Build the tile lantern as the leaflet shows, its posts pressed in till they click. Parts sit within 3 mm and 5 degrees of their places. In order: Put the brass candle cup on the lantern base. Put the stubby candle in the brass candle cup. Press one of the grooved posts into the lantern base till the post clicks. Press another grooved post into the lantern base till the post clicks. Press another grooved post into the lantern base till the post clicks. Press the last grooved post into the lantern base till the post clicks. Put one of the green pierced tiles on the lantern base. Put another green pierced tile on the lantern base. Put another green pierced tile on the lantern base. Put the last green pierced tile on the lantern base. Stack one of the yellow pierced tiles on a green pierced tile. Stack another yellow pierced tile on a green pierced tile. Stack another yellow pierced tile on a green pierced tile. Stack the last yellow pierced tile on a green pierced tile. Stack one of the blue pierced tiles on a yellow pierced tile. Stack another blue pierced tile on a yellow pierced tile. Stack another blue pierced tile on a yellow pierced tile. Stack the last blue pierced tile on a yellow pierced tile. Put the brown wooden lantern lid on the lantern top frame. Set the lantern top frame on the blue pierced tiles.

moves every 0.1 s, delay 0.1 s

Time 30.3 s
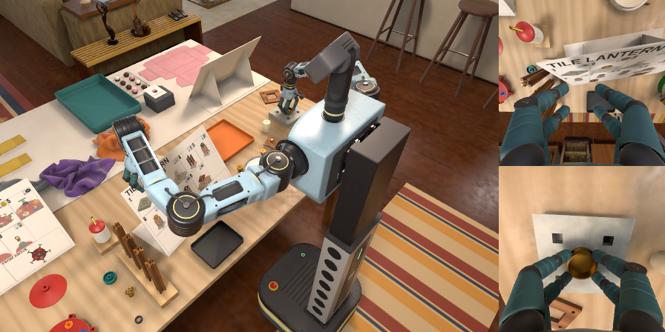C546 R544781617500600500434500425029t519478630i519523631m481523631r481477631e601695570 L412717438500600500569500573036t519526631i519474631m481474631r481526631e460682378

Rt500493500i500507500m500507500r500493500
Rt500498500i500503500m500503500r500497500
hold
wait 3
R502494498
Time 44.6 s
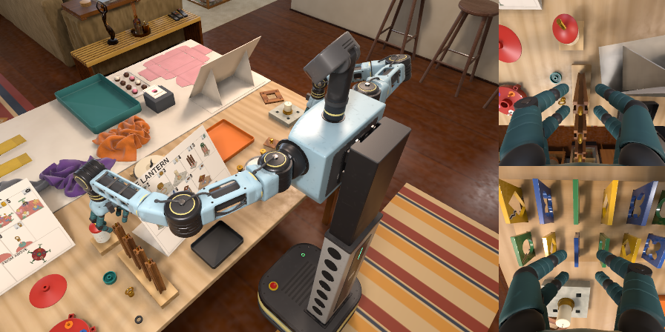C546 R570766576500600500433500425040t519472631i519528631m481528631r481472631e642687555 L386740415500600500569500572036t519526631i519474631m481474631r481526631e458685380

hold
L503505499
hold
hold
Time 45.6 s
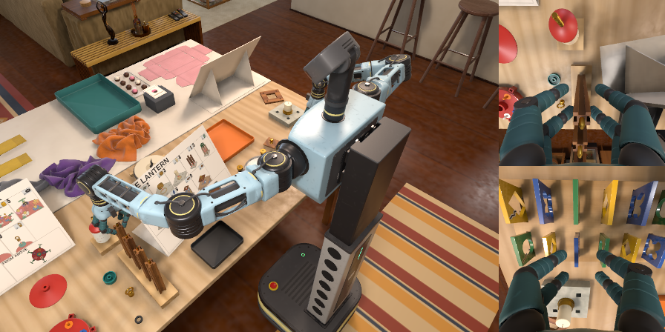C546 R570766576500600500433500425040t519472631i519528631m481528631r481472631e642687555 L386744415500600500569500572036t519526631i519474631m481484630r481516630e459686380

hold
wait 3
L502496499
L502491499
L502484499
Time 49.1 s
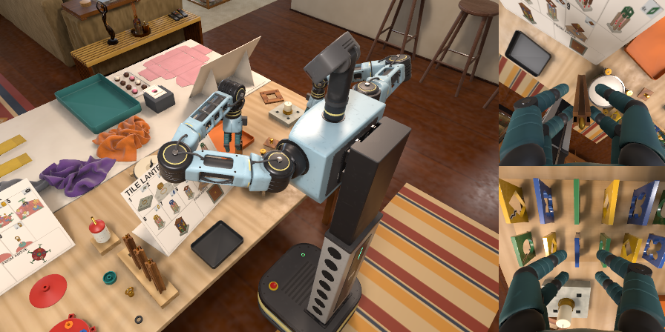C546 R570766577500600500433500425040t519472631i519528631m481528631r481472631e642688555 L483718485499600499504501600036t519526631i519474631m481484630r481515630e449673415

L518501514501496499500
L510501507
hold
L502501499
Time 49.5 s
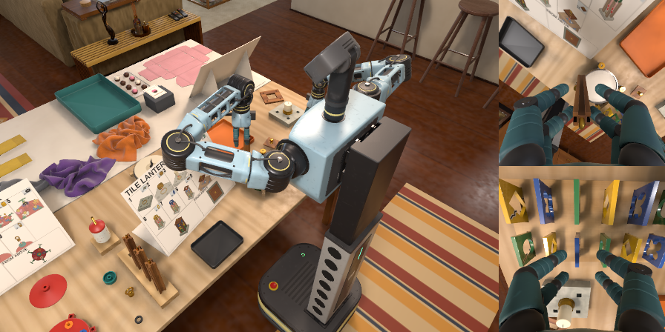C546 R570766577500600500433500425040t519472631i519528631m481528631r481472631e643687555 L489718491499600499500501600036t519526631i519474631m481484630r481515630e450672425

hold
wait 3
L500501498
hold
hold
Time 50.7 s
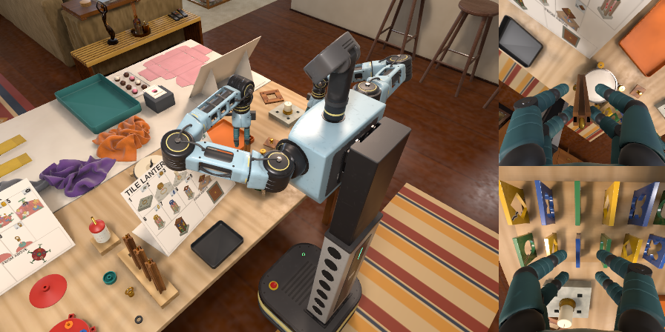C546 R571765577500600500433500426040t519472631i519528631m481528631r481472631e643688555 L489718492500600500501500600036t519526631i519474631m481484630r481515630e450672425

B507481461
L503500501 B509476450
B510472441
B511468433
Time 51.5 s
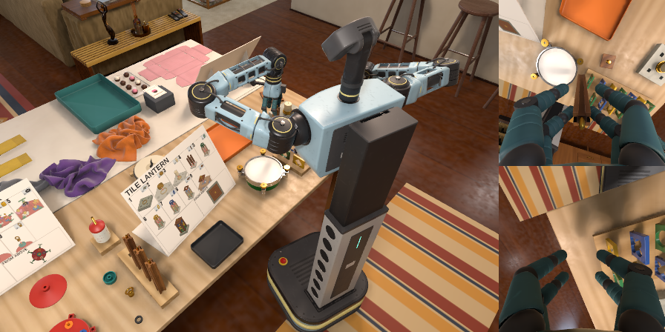C546 R626766590500600500412500453040t519472631i519528631m481528631r481472631e684687546 L521718537500600500534500594036t519526631i519474631m481484630r481515630e460672483

B513461419
B513463422
B512465426
B511468432
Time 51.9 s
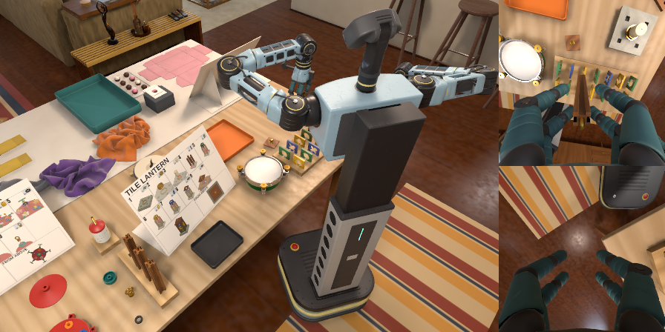C546 R666766589500600500403500474040t519472631i519528631m481528631r481472631e711687532 L551718561499600500555501584036t519526631i519474631m481484630r481515630e479672523

B509471439
B507475447
L506502503500500500500 B506480458
B506486470
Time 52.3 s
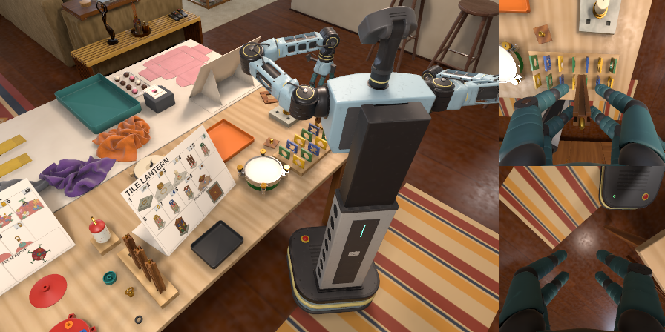C546 R692765580500600500400500491040t519472631i519528631m481528631r481472631e730688518 L574718573500600500568500573036t519526631i519474631m481484630r481515630e501672550

B504492483
L497500498
hold
hold
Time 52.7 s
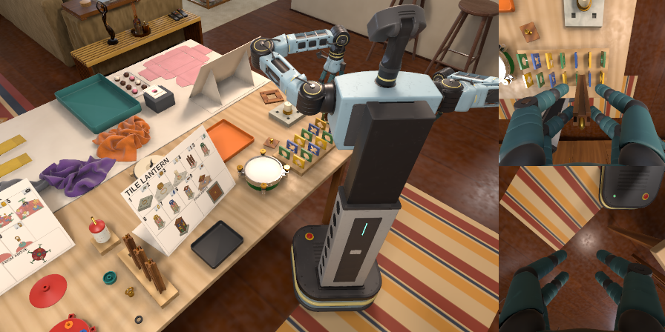C546 R700765578500600500400500495040t519472631i519528631m481528631r481472631e736688512 L581718576500600500571500570036t519526631i519474631m481484630r481515630e509673558

hold
hold
hold
hold
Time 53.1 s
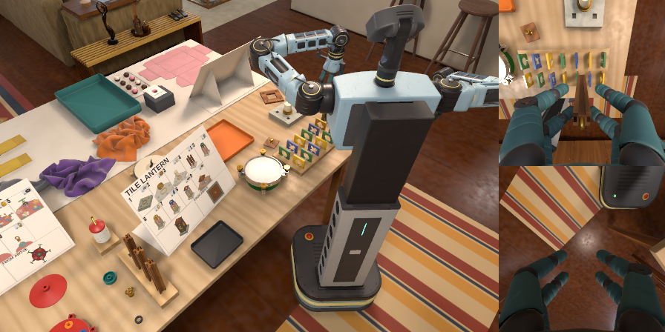C546 R700766579500600500400500495040t519472631i519528631m481528631r481472631e735688513 L581718576500600500571500570036t519526631i519474631m481484630r481515630e509672558

hold
hold
hold
hold
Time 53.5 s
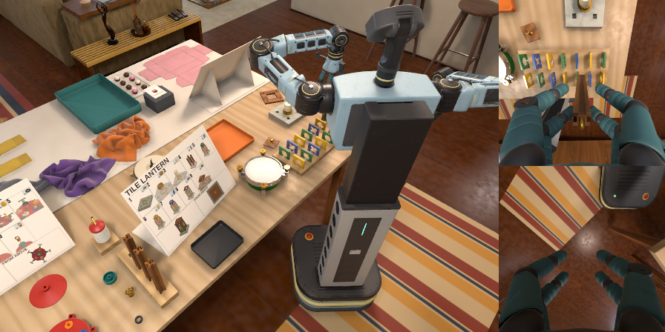C546 R699765579500600500400500495040t519472631i519528631m481528631r481472631e735688513 L581718576500600500571500570036t519526631i519474631m481484630r481515630e509672558

hold
L495501507
L488501517
L477502533
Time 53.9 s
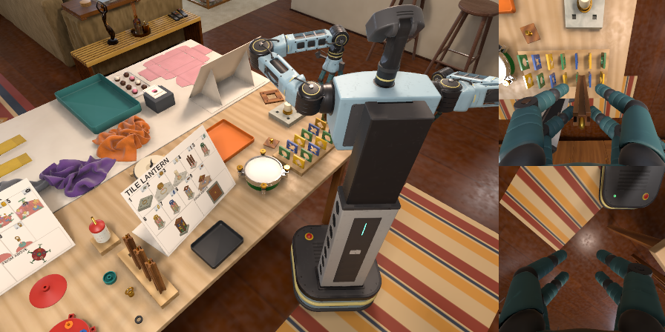C546 R699765579500600500400500495040t519472631i519528631m481528631r481472631e735688513 L580718577500600500571500570036t519526631i519474631m481484630r481515630e508672558

L469503546
L461503557
L457503562
L456503565
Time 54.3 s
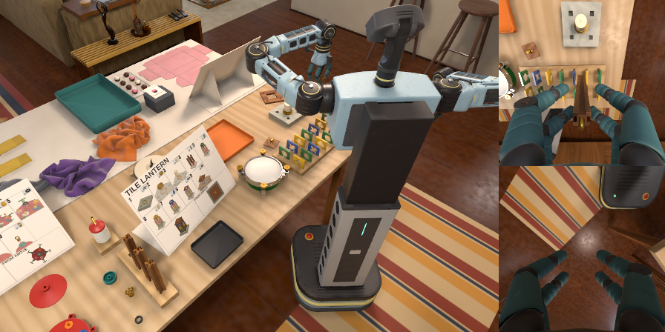C546 R699765579500600500400500495040t519472631i519528631m481528631r481472631e735688513 L569719594501600499571500570036t519526631i519474631m481484630r481515630e505675556

L455503565
L455504565
L456505564
L460512558
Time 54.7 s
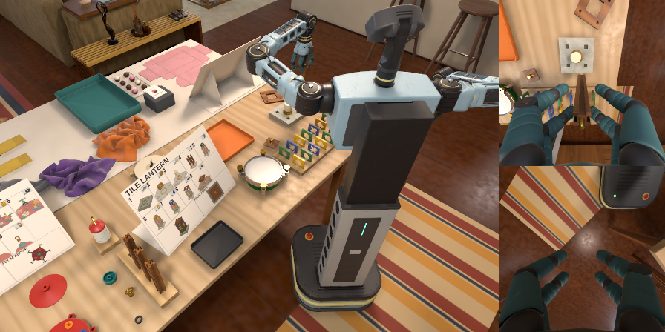C546 R699765579500600500400500495040t519472631i519528631m481528631r481472631e735688513 L552720617501600499571500570036t519526631i519474631m481484630r481515630e505677557

L466521549
L477531532
L488535516
L497531504
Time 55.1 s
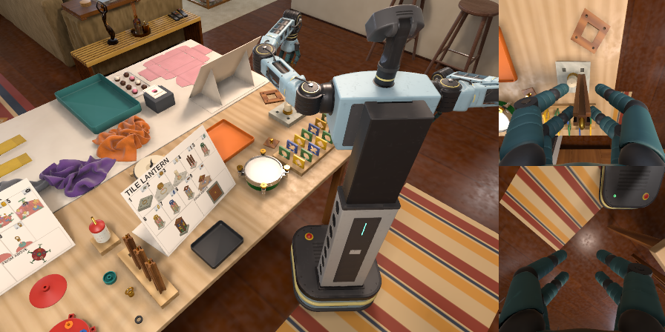C546 R699765579500600500400500495040t519472631i519528631m481528631r481472631e735688513 L541728633501600499571500570036t519526631i519474631m481484630r481515630e511679561

L500522500
L502514499
L502510498
L502507498
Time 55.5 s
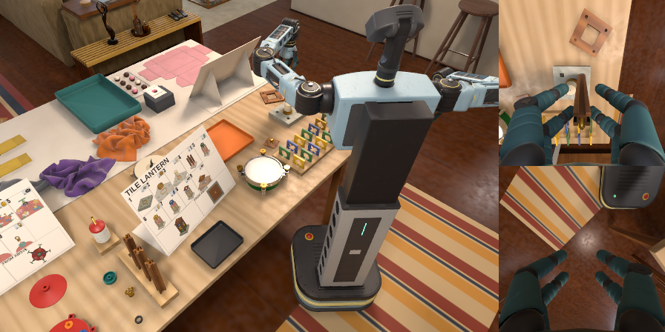C546 R699765579500600500400500495040t519472631i519528631m481528631r481472631e735688512 L540735634500600500571500570036t519526631i519474631m481484630r481515630e511683562

L501505498
hold
hold
hold
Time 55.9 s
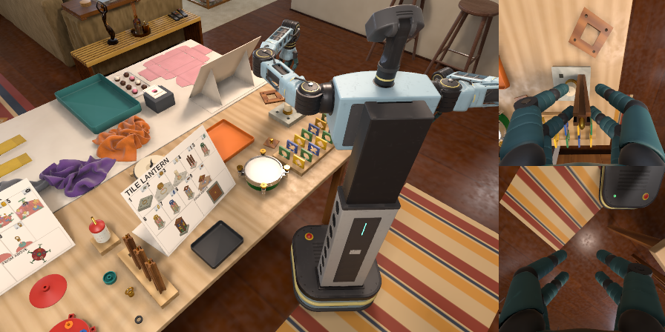C546 R699765579500600500400500495040t519472631i519528631m481528631r481472631e735688513 L540737634500600500571500570036t519526631i519474631m481484630r481515630e511684562

hold
hold
hold
L502500498
L503500498
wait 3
L502503497
L503506497
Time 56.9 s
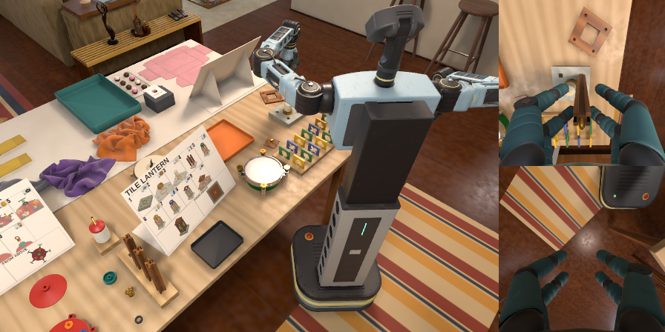C546 R699765579500600500400500495040t519472631i519528631m481528631r481472631e735688513 L541737634500600500571500570036t519526631i519474631m481484630r481515630e511684562

L502508497e504501502
L502508498
L501506498
L501505498
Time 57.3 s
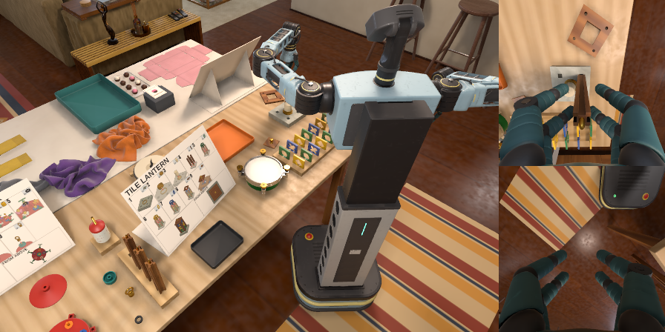C546 R699765579500600500400500495040t519472631i519528631m481528631r481472631e735687513 L541740634500600500571500570036t519526631i519474631m481484630r481515630e511684562

L501503498
hold
hold
hold
L500504498
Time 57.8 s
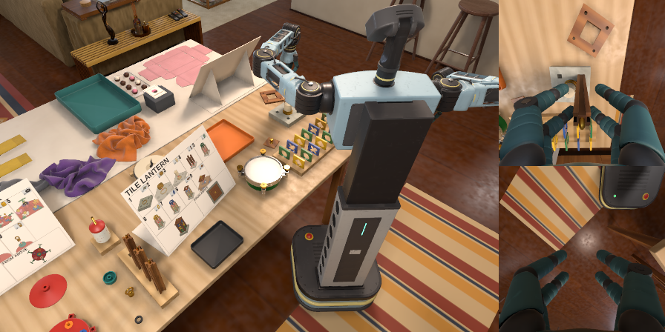C546 R699765579500600500400500495040t519472631i519528631m481528631r481472631e735687513 L541741634500600500571500570036t519526631i519474631m481484630r481515630e511684562

L499507498
L499509498
L500507498
L501506498
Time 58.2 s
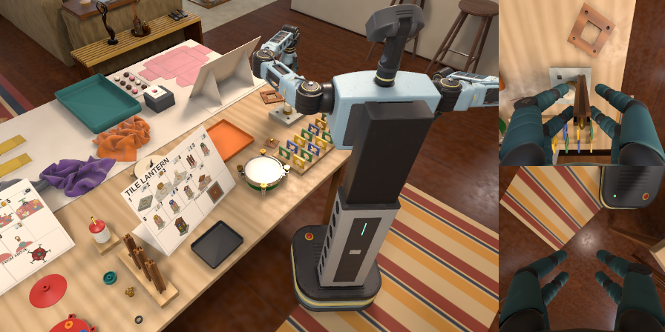C546 R699765579500600500400500495040t519472631i519528631m481528631r481472631e735687513 L540743634500600500571500570036t519526631i519474631m481484630r481515630e511685562

L501506498
L501507498
L501509498
L501510498
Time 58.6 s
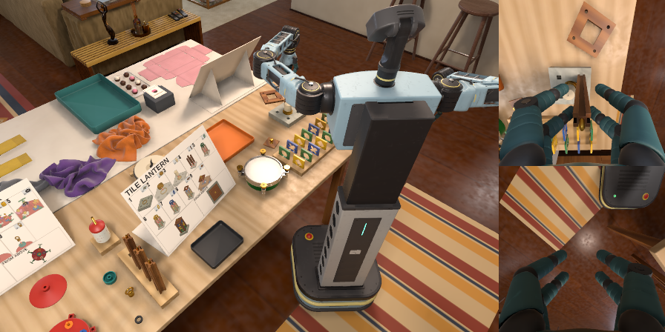C546 R700765578500600500400500495040t519472631i519528631m481528631r481472631e735687513 L541744634500600500571500570036t519526631i519474631m481485629r481515629e511685562

L500511499
L500512499500500501500
L501512498
hold
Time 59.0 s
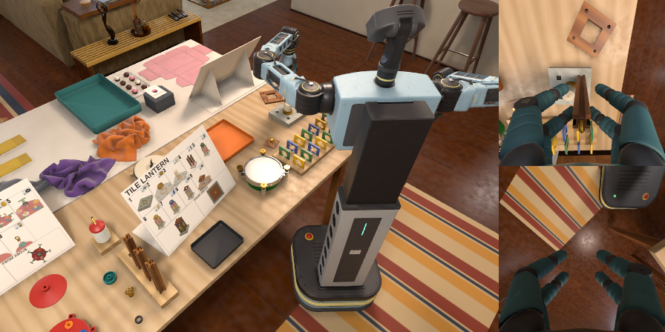C546 R699765578500600500400500495040t519472631i519528631m481528631r481472631e735687513 L540745634501600500571500570036t519526631i519474631m481485629r481514628e512686562

hold
hold
R493496503500492500500 L501509498m500511496r500489496
R483489506500482500500t500504499i500495499m500494499r500506499 L502507498m500504499r500496499
R468479512500467500500t500502500i500498500m500498500r500502500 L502505498t500501500i500499500m500499500r500501500
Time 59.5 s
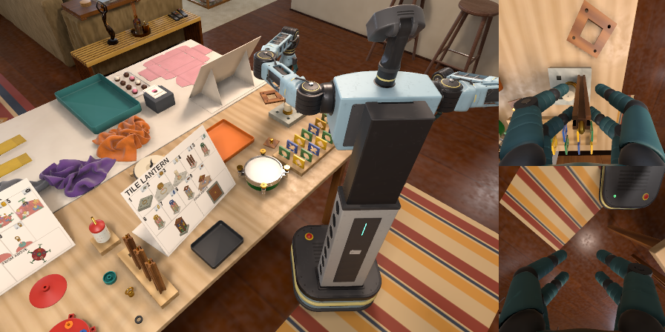C546 R699765578500600500400500493040t519472631i519528631m481528631r481472631e735687513 L540745634501600500571500570036t519526631i519474631m481486628r481514628e512686562

R456471517500455500500t500504499i500494499m500494499r500506499 L501501498m500498500r500502500
R447466520500446500500t500499500i500501500m500500501r500500501 L501493498i500501500
R442462521500440500500t500500501i500501501m500501501r500499501 L502479497i500501500m500501500
R441461520500438500500t500499501 L504461496501504500500
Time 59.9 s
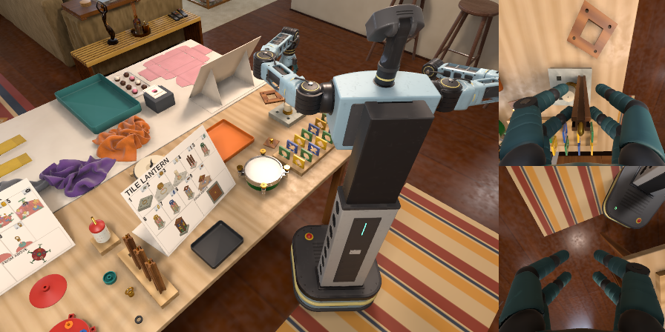C546 R685756584500600500415500448033t519475630i519524630m481524631r481476631e733687523 L540745634500600500571500570037t519527631i519474631m481482629r481517629e512686562

R440460520500437500500r500499500 L508449495500510500500r500499500
R439460521500438500500m500501500e464483564 L517452492500526500500m500503499r500498500e508487503
R439460522500438500500e458480562 L526463488499542501500t500499500m500496501r500505501e512486506
R439460522500438500500e452479557 L532474486499554501500m500493502r500508502e511488505
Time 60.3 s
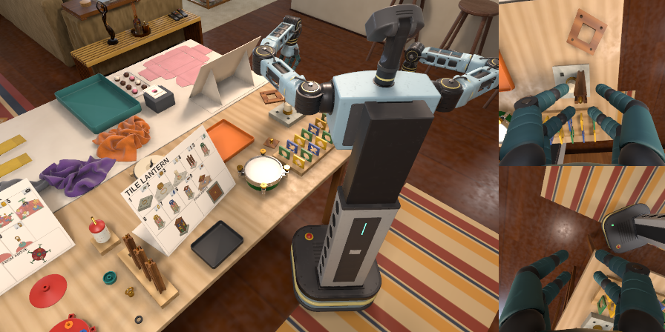C546 R664742591500600500473500404036t519474631i519526631m481526632r481475631e725684542 L542730633500600501579500562036t519527631i519474631m481483629r481516628e512680562

R440461521500438500500e449481552 L534479485499558500500m500492502r500508502e513490507
R443463520500440501500 L532482486500555500500r500506502
R447465518500444501500 L530485486499550500500m500496501r500504501
R455471515501453501500 L525487488500542500500
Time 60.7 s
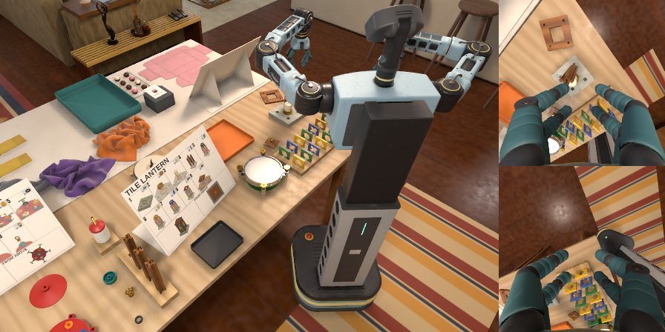C546 R642728599501600499546499411036t519474631i519526631m481526631r481474631e710677559 L553722629500600500600500500035t519526631i519474631m481476630r481523630e514676563

R464476512501462501500 L521490490499534500500
R475484508501473501500 L515493493500524500500
R485490505501482501500 L510496495500515500500
R493496502 L506498496500508500500
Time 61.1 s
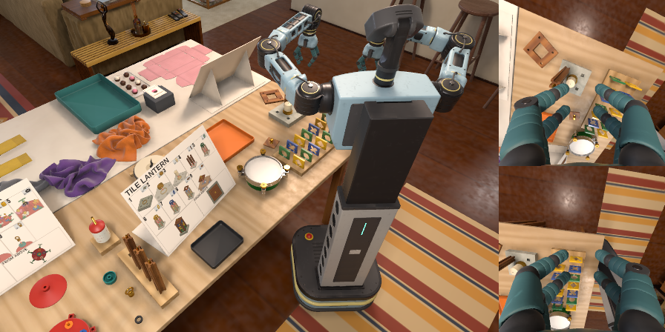C546 R628718604501600499583499444036t519474631i519526631m481526631r481474631e697673567 L560718626499600500590501457035t519526631i519474631m481474631r481526631e517675564

hold
hold
R502501498500500500500
hold
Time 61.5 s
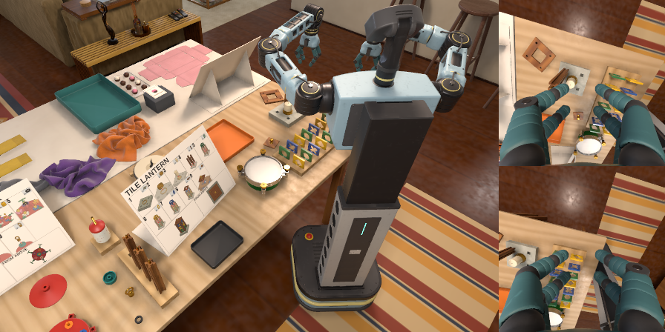C546 R626717605500600500587500451036t519474631i519526631m481526631r481474631e695673568 L562717625499600500587501451035t519526631i519474631m481474631r481526631e517675564

hold
hold
hold
hold
R502501499
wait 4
B499503504
B497508511
R500500498 B495515520
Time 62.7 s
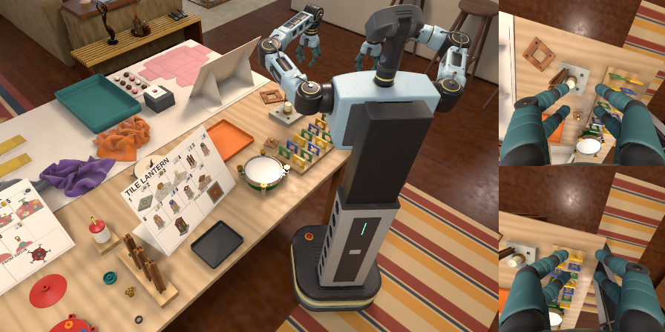C546 R626717605500600500587500452036t519474631i519526631m481526631r481474631e694673568 L561717625499600500587501451035t519526631i519474631m481474631r481526631e516675564

B493521528
B491527536
B489533543
B487538550
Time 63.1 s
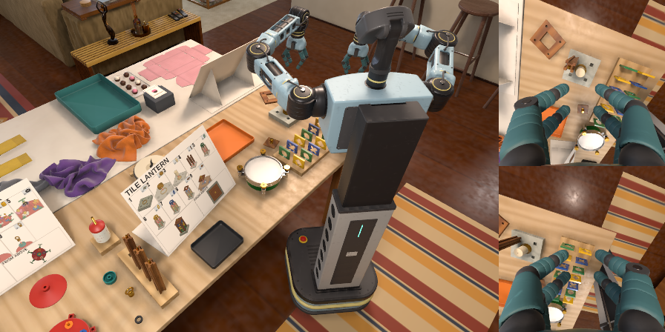C546 R608717603500600500591500458036t519474631i519526631m481526631r481474631e679673572 L542717618499600500591501458035t519526631i519474631m481474631r481526631e503675553

B484542556
B482547563
B481551570
B479555575
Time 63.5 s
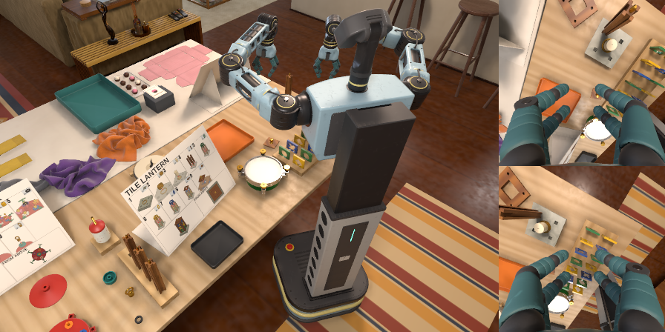C546 R574718596500600499596500473036t519474631i519526631m481526631r481474631e648672575 L507718601499600499596501473035t519526631i519474631m481474631r481526631e475675527

L498500495500500499500 B477558578
B476560581
B476562584
B475563586
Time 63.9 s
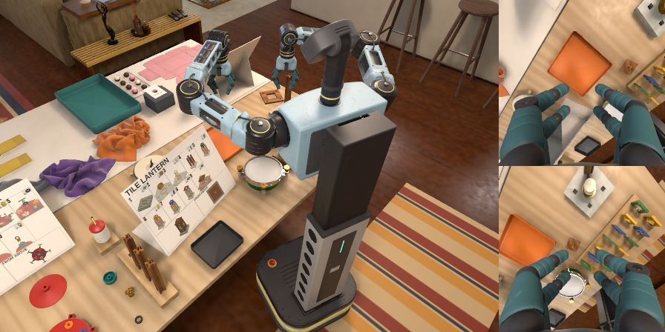C546 R527717574500600500600500495036t519474631i519526631m481526631r481474631e605672571 L460717563500600500600500495035t519526631i519474631m481474631r481526631e447675486

B475564587
B475564587
B475563587
B475562585
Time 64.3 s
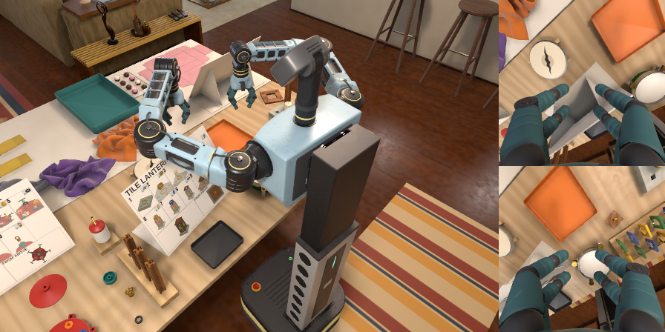C546 R482717539500600500598500520036t519474631i519526631m481526631r481474631e558672555 L420717512500600500598500520035t519526631i519474631m481474631r481526631e426675433

B476561583
B477559579
B478556576
B480552571
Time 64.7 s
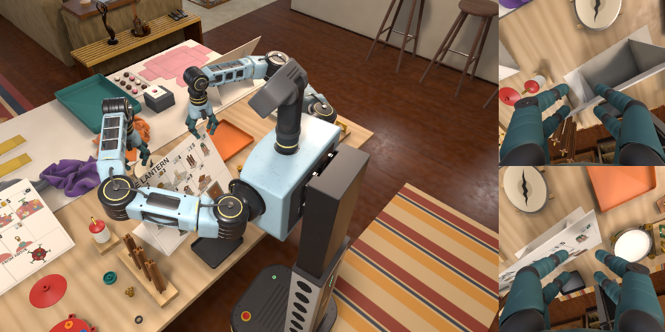C546 R449717495500600500590499543036t519474631i519526631m481526631r481474631e519672530 L396717454500600500590500543035t519526631i519474631m481474631r481526631e420675380

B482549566
B484545560
B485540553
L500503501 B485535548
